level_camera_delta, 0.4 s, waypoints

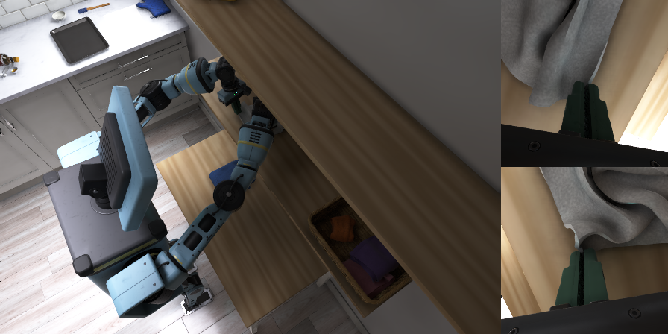R 23 1046 751, -5 97 23, 90 -6 43, 3. L -67 1048 879, 16 98 -12, -76 4 -65, 3. Base. Camera 2236, -1 87 50, 100 1 0

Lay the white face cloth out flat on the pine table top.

R489476479506497495497 L486477492502505492503 B500500500
